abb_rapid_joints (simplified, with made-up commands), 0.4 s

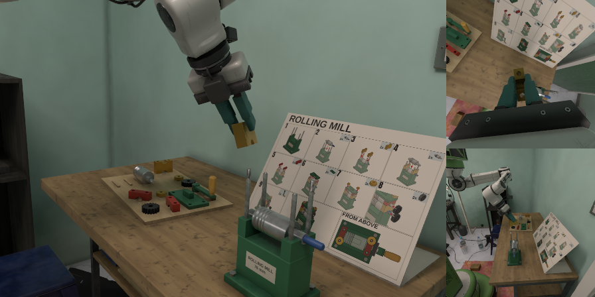R joints 53 100 97 117 -62 -86 41, 247 -478 288, 19 -54 -82, -60 -72 34, 20. Torso joints 501. Base. Camera -355 -210 393, 91 -35 -23, -35 -93 4
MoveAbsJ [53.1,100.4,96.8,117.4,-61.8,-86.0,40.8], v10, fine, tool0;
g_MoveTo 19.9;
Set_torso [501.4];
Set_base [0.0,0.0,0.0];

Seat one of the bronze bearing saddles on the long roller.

MoveAbsJ [66.8,103.6,100.5,111.0,-65.3,-86.3,61.3], v200, fine, tool0;
g_MoveTo 0.0;
Set_base [0.2,-0.1,0.0];
